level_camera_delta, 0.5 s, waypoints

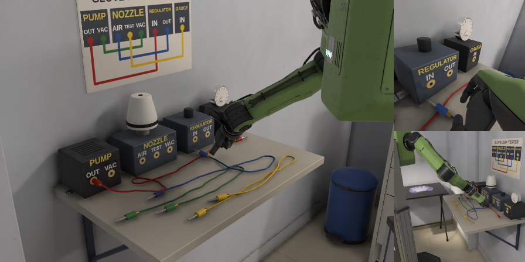R 51 541 1182, -43 88 17, 35 -2 94, 14, tips 17 26 106, 17 67 108, 6 44 75, -10 40 66. Base. Camera 570, 0 37 93, 100 1 0

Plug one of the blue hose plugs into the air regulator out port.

R470521514496516501499t500500500i500500500m500500500r500500500 B500500500
